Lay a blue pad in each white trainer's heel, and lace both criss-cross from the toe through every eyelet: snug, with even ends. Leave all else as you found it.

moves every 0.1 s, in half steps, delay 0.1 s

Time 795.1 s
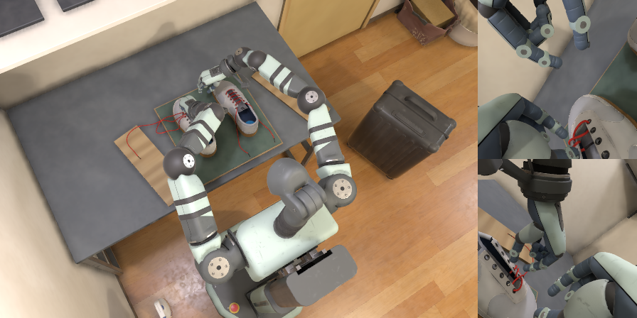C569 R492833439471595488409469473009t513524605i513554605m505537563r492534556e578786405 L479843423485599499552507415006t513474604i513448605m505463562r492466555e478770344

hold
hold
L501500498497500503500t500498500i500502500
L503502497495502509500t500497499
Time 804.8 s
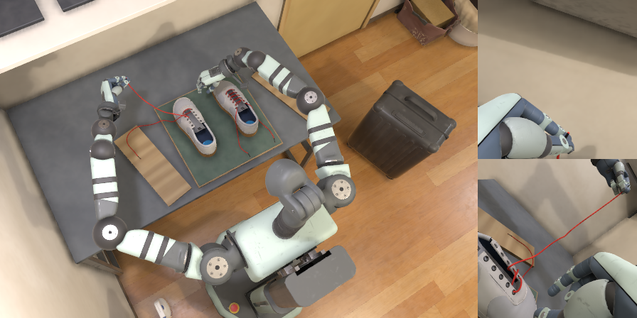C569 R491833438471595488409469473009t513524605i513554605m505537563r492534556e578786405 L433784418562537569569515430000t511463605i514456606m505463557r491465551e434779297

L545586496498530527500
L536578494498530527500
L528570492497528526500e500524518
L516560487497528526500
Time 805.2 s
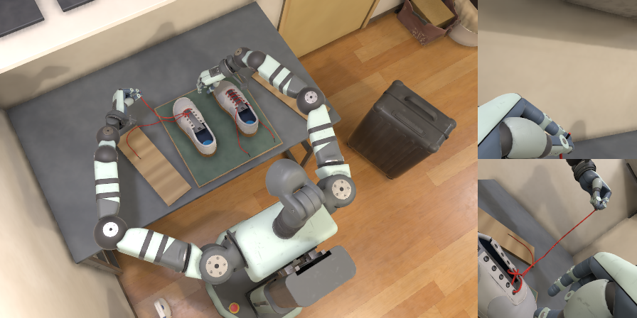C569 R491833438471595488409469473009t513524605i513554605m505537563r492534556e578786405 L441802417566551555549526417000t511463605i514456606m505463557r491465551e433784299

L506550484498530527500
L497542482498530527500
L492538481498528527500
L491536480498528527500
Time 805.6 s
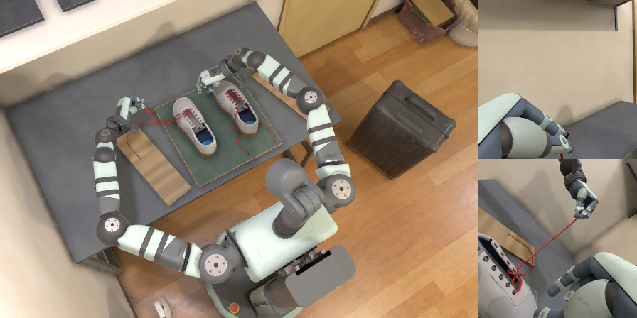C569 R491833438471595488409469473009t513524605i513554605m505537563r492534556e578786405 L441814414565564541525533409000t511463605i514456606m505463557r491465551e433786301

L489536475498530527500
L489536473498530527500
L491534470498528527500
L494536466498528527500
